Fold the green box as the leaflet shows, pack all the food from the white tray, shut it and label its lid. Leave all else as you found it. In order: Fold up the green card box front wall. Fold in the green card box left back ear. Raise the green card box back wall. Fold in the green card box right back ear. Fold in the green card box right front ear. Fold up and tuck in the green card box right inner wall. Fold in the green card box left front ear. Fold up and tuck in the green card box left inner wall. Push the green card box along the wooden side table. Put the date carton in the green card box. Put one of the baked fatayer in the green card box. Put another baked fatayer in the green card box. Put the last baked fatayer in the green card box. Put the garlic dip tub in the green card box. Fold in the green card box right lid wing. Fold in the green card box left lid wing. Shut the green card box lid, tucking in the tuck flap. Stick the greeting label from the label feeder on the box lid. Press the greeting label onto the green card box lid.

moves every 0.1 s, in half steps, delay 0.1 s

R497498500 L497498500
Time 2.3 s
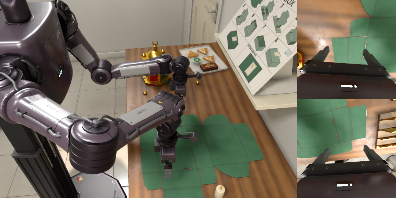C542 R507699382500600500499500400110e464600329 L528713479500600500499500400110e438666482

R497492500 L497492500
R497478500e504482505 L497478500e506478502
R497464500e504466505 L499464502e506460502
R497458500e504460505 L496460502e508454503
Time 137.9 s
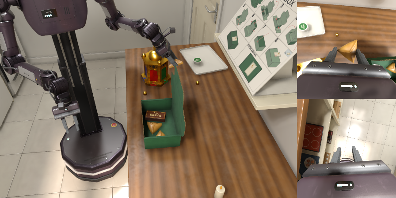C542 R404716438514592463406500465035e324670514 L526688526559580488491492401060e443661604

L408520443501522498500
L412518438500520500500
L421522432502520501500
L449526419499512502500
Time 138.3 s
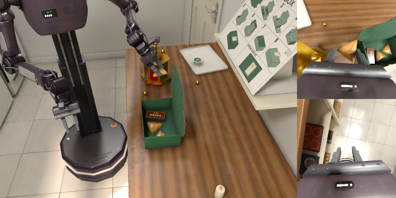C542 R404715439514592463406500465035e325670513 L506693512557580480475493403060e465647614

L480530407498502503500
L501530400494498505500
L509530399494496505500
L515530401495494506500e496546399
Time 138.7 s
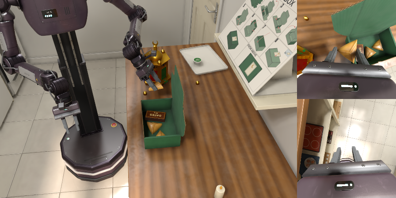C542 R404716438514592463406500465035e324670513 L503700492554581477474491404060e477652597

L518526400497494508500
L526522402505496514500
L534520405514496521500
L534518408521496526500
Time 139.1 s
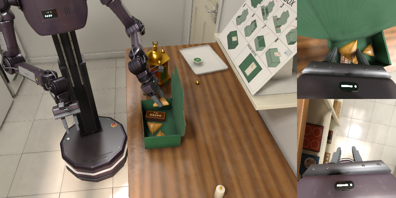C542 R404716439514592463406500465035e324670514 L509707470548586482479491403060e474661574

L531514416521498526500
L517506450512500517500
L504498488
hold
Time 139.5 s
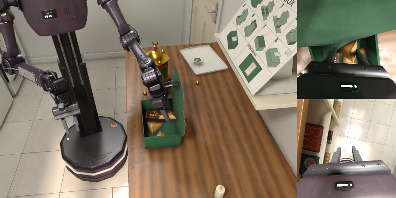C542 R404716438514592463406500465035e324670514 L514710455535594494481501402060e468662546

hold
hold
L498500499
L498500496
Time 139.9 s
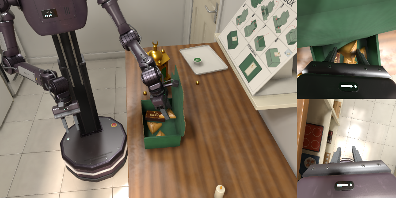C542 R404715439514592463406500465035e324670514 L514709456535593493481500402060e468662546

L497500498
L497498500
hold
hold
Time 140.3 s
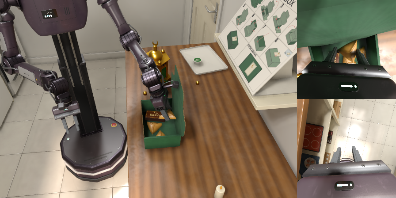C542 R404716438514592463406500465035e324670514 L514710455535593493481500402060e468662546

hold
L499532502502500504500
L499566502501500508500
L499578502501500508500
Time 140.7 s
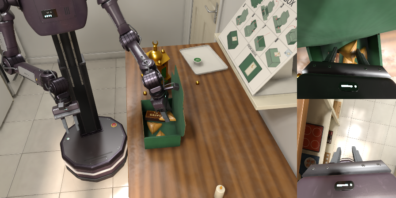C542 R404716438514592463406500465035e324670514 L514715455533594494481501402060e468661545

L498572503501500506500
L496558502499502504500
L496540502499502502520
L498520503500500500500
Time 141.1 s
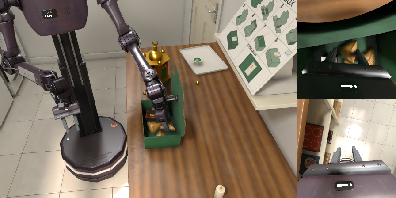C542 R404716438514592463406500465035e324670514 L514730455528596494481500402060e467661542

L499506502
hold
hold
hold
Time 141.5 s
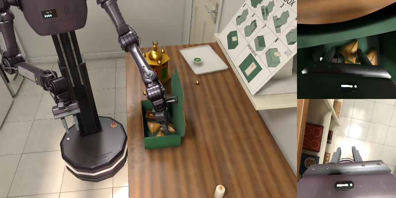C542 R404716439514592463406500465035e324670514 L514732455529596494481500402079e467660541

L497500500
hold
hold
L497462500
L498422503
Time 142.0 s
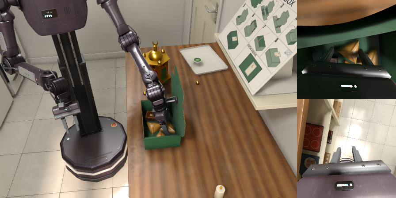C542 R404716438514592463406500465035e324670514 L514731455528596495481500402080e467661541

L496400512497500498500
L489404527495498496494
L482426554489498494500
L476448577482498491500
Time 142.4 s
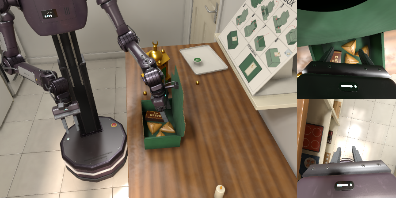C542 R404716438514592463406500465035e324670514 L513711459530595491481497402080e465663547

L473462592480498490500
L473470595478496489500
L473474595478496489500
L472474594478498489500e481480631
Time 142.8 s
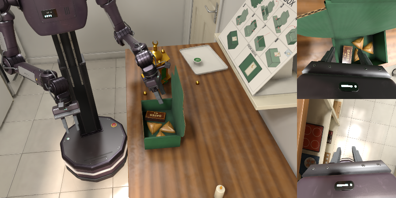C542 R404715439514592463406500465035e324670514 L507703479538590477482483403074e457669572

L473474595480496487500e492460637
L479472594481496488500e493444635
L500468590487494490500
L527464583494490491500
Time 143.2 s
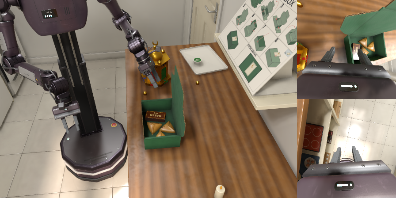C542 R404715439514592463406500465035e324670514 L503697500546582465482470406074e453661602

L554466571503486492500
L572466560509484494500
L579468558511484496500
L580470560512484497500
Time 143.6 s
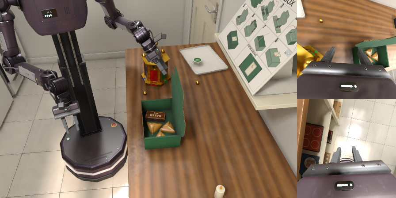C542 R404716438514592463406500465035e325670513 L516690515553580473491473404074e441660606

L577478564515486496500
L578486566515486496500
L577494571517486498500
L574504574517488500500
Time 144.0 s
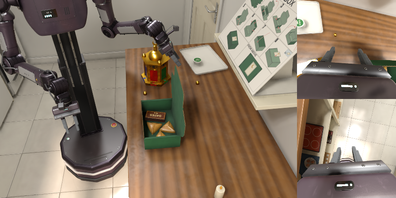C542 R404716438514592463406500465035e324670513 L534686528557581487501484401074e438667593

L573508573517488500500
L571508572517488500500
L571508572518490499500
L569512575516490499500e560478523
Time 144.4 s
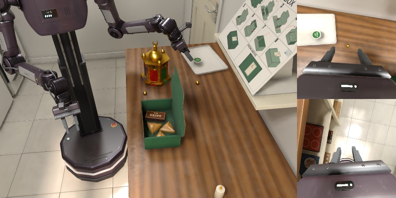C542 R404716438514592463406500465035e324670514 L551688544557582503510497401074e447667591

L561518579512488504500e549482515
L550528580508486509500
L531542581499486514500
L513554582491486518500
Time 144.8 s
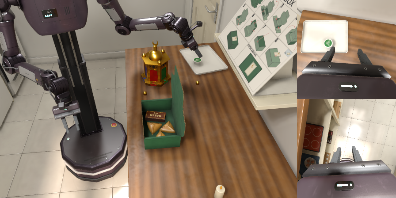C542 R404716439514592463406500465035e324670514 L564694562552584515519506402074e457664593

L503560582490486520500
L500562583489486522500
L500562583489486522500
L500558576490486520500
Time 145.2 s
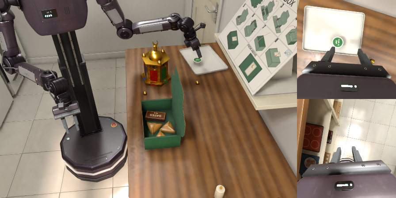C542 R404716438514592463406500465035e324670514 L566708580535593512529501404074e459666586

L499532547493490512500
L496508515
hold
hold
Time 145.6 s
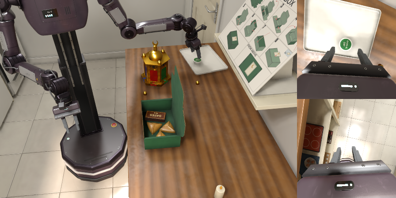C542 R404715439514592463406500465035e324670514 L566715588527596510534500406074e463665584

hold
hold
L499496504
L499496504
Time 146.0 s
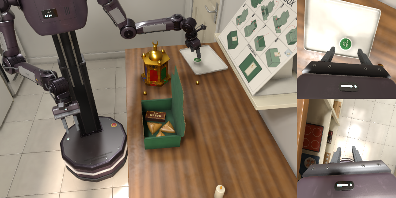C542 R404716439514592463406500465035e324670514 L566715588528596510534500406074e463665584

L498496503
hold
hold
hold
L510532507
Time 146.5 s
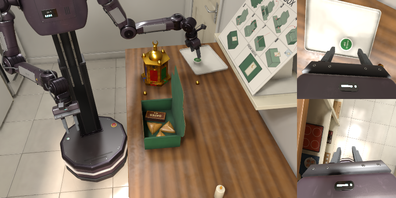C542 R404716438514592463406500465035e324670514 L566714589528596510534500406074e463665584

L519566512
L519572512
L514556508
L506530505
